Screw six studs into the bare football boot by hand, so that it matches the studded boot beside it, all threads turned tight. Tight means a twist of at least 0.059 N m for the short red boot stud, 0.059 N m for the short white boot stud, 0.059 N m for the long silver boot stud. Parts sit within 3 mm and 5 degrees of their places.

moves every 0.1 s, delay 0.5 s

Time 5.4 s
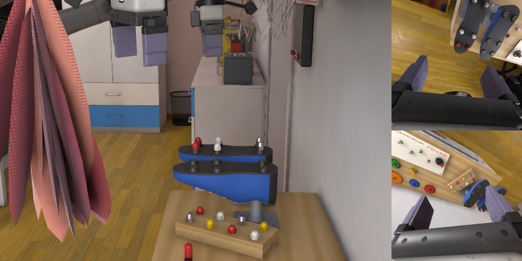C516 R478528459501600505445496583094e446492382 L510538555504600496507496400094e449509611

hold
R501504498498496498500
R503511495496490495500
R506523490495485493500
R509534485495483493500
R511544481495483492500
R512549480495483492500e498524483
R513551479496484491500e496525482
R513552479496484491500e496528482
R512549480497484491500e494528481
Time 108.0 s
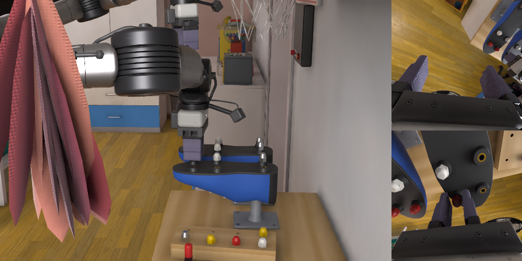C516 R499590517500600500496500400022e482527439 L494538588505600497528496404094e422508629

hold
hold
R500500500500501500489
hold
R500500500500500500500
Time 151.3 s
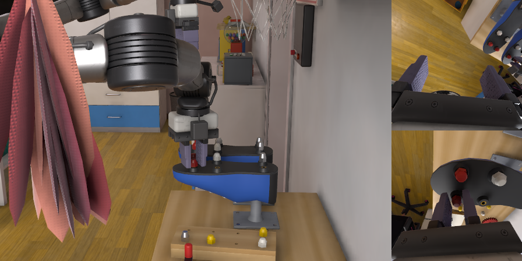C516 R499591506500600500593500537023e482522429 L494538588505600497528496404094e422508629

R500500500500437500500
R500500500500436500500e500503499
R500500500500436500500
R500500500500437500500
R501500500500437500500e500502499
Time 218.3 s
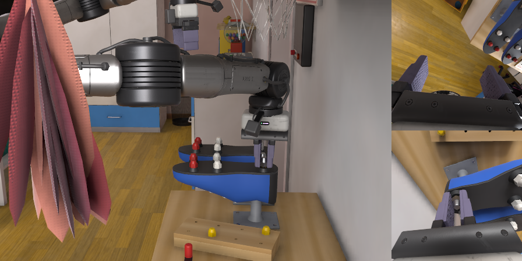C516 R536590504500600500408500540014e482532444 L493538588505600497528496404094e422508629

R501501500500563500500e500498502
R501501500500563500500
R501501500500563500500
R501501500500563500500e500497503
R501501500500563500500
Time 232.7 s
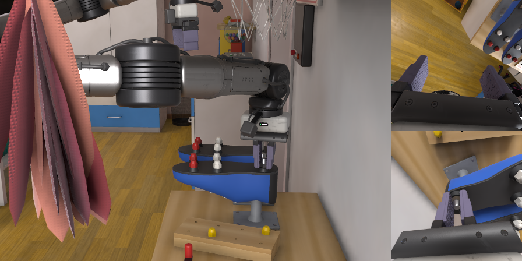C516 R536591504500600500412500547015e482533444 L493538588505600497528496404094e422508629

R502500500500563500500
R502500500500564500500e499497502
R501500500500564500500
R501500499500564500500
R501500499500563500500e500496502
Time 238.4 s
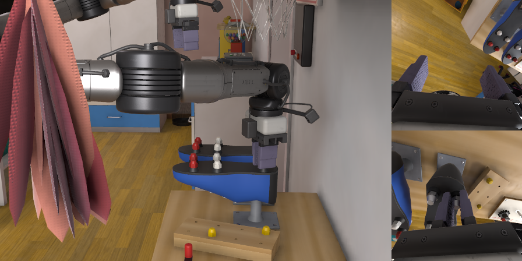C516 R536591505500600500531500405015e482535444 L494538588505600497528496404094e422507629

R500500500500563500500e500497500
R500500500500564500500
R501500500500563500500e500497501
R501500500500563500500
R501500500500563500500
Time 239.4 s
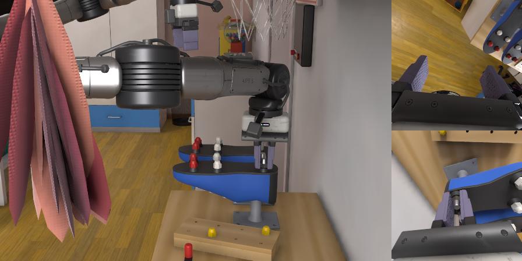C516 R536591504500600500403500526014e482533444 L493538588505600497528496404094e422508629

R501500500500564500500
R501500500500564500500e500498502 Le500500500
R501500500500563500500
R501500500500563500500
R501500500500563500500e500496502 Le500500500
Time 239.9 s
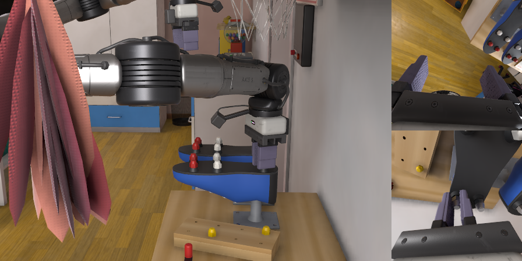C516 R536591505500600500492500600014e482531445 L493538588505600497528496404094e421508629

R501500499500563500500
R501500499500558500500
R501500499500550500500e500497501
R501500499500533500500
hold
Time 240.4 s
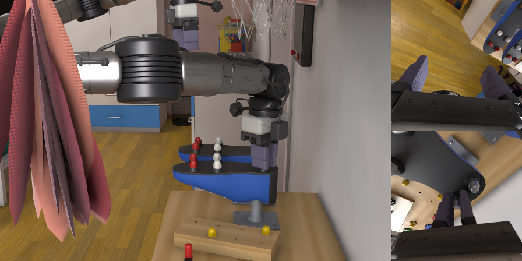C516 R536591505500600500586500551014e482530445 L493538588505600497528496404094e421508629

R501500499500503500500
hold
R501500499500500500510
R501500499500499500508
hold
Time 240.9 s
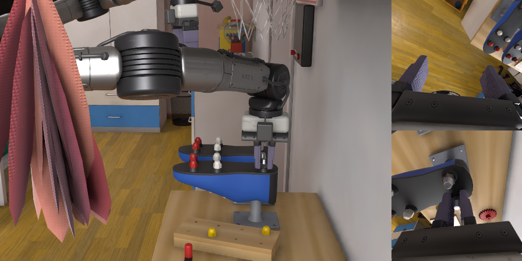C516 R536591505500600500598500482014e482529445 L493538588505600497528496404094e421508629

hold
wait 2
R499500501500499500500
R499500501500486500500
R500500500500468500500
R500500500500452500500e500503499
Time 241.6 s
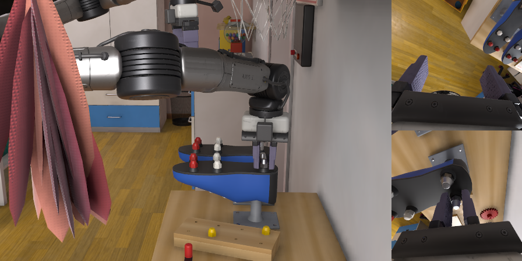C516 R537591504500600500598500482025e482529445 L494538588505600497528496404094e422508629

R500500500500443500500
R500500500500438500500e500502499
R500500500500436500500 Le500501501
R500500500500436500500
R500501500500436500500e501504500
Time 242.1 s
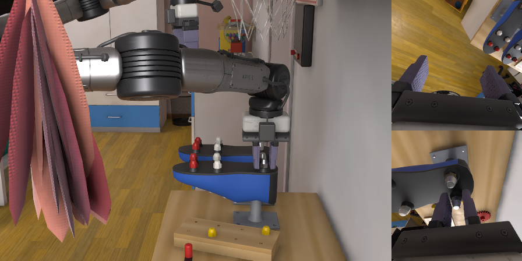C516 R537591504500600500599500511022e482530445 L494538588505600497528496404094e421508629

R500499500500437500500
R500500500500437500500e501500500
R500500500500437500500
R500500500500436500500
R500500500499436500500e500500501
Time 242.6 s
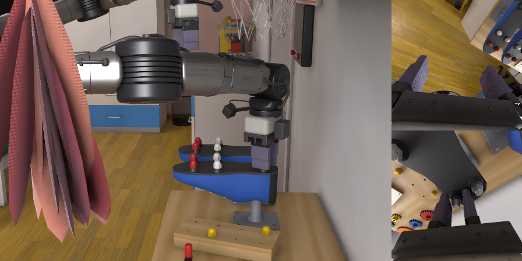C516 R536591504500600500536500593022e482532445 L494538588505600497528496404094e422508629

R500501500499437500500
R500500500500437500500
R500500500500437500500
R500500500500436500500e499501498
R500500500500436500500
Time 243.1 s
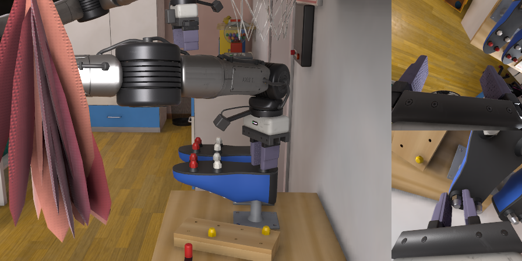C516 R536591505500600500440500580022e482533444 L494538588505600497528496404094e422508629

R501500500500437500500
R500500500500437500500e500501499
R500500500500437500500
R500499500500436500500
R500500500500436500500e500500500
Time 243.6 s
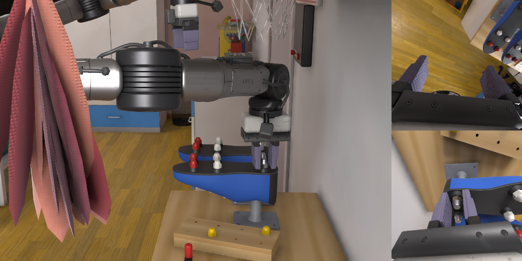C516 R536591504500600500404500471022e482534444 L493538588505600497528496404094e422508629

R500500500500439500500
R500500500500457500500
R500501500500481500500
hold
R500500500500500500500
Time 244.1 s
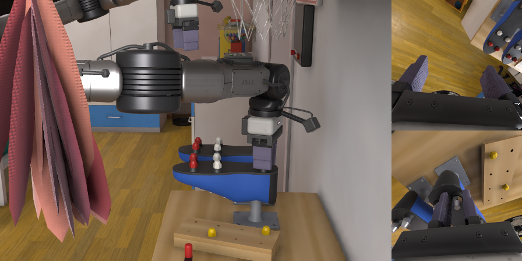C516 R537591505500600500485500401022e482535444 L494538588505600497528496404094e422508629

hold
R500500500500500500488
hold
hold
hold
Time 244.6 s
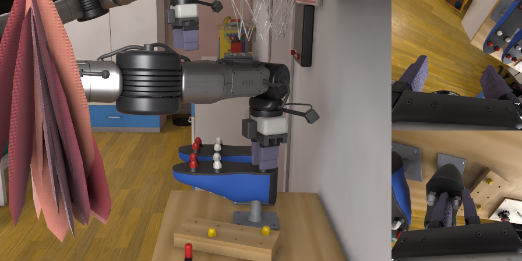C516 R537591505500600500534500406022e482535444 L494538588505600497528496404094e422508630

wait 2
R500500500500502500500
R500500500500520500500
R500500500500544500500e500497500
R500500500500559500500
R500500500500562500500
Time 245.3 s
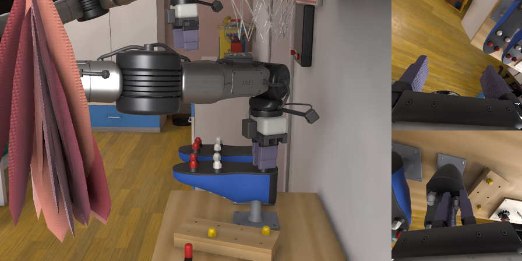C516 R536591505500600500534500406015e482535444 L494538588505600497528496404094e422508630

R500500500500563500500e499498499
R500500500500563500500
R500500500500564500500e501497502
R500500500500563500500
R500500500500564500500e501497502
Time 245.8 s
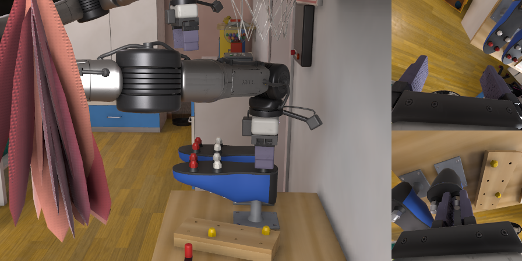C516 R536591504500600500473500404014e482534444 L494538588505600497528496404094e422509629

R501500501500564500500
R501500501500563500500
R501500500500563500500e500497500
R501500500500564500500
R501500500500564500500
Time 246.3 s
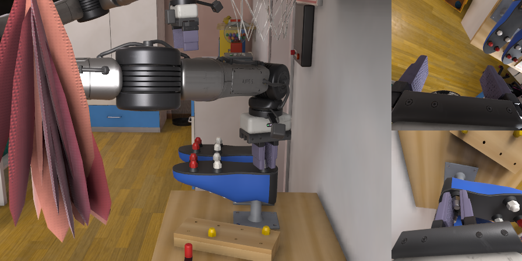C516 R536591504500600500402500482014e482534444 L493538588505600497528496404094e422508629

R501500500500563500500e501498501
R501500500500563500500
R501500500500564500500
R502500500500563500500e500498501
R502500500500554500500
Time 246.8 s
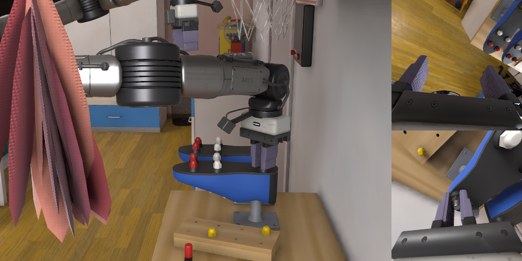C516 R536591504500600500441500581014e482532444 L493538588505600497528496404094e422509629

R501500500500542500500
R501500499500525500500
R501500500500511500500
hold
hold
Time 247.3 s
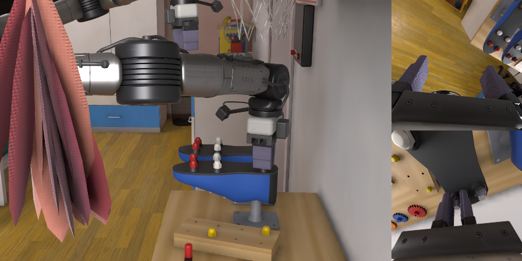C516 R536591505500600500545500589014e482532445 L493538588505600497528496404094e422508629

R500500500500501500513
hold
hold
hold
hold
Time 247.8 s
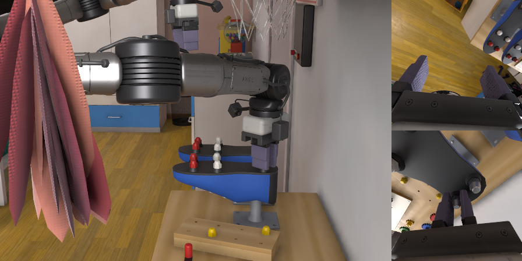C516 R536591504499600500569500572015e482531445 L493538588505600497528496404094e422508629

hold
hold
R500493500
R500484500e499488498
R496472499500497497500e500477491
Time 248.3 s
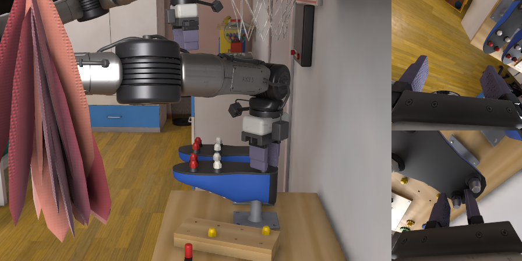C516 R536591504500600500570500572028e482531445 L494538588505600497528496404094e422508629

R489465497499493495500
R475470494500489493500
R462482492500486491500
R453492491500485490500
R450495491501485490500e492483460
R450496491502485490500e491484465
R451496491502485490500
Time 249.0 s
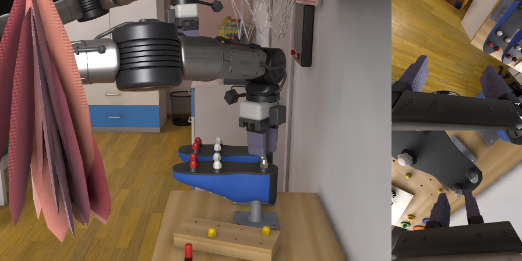C516 R534581504503600500567498575028e482524441 L494538588505600497528496404094e422508629

R452496492502485491500
R454496493503484491500
R463497495504484491500
R473497497504485491500e494498482
R486498499503490494500e496497489
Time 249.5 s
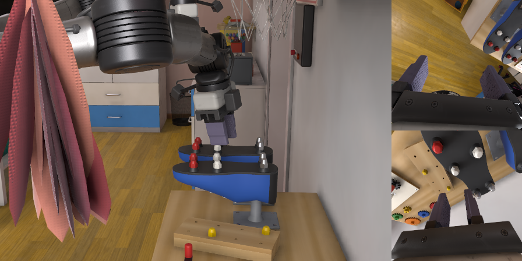C516 R510575499522597505542486590028e478513418 L494538588505600497528496404094e422508629

hold
R500501500
hold
hold
hold
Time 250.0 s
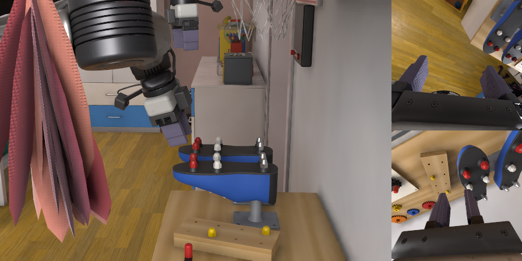C516 R491573496535592519513475596028e475511408 L493538588505600497528496404094e422508629

hold
hold
hold
hold
hold
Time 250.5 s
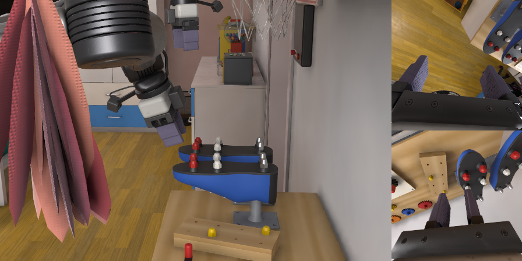C516 R490573496535591520512475596028e475511407 L493538588505600497528496404094e422508629

hold
hold
hold
hold
hold
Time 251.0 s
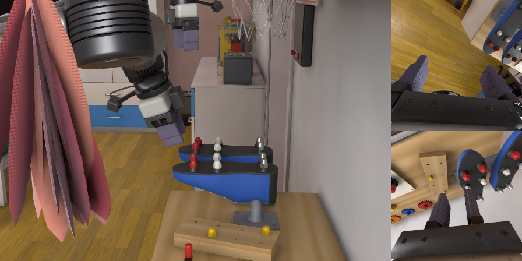C516 R490573496535591520512475596028e475511407 L494538588505600497528496404094e422508629

done
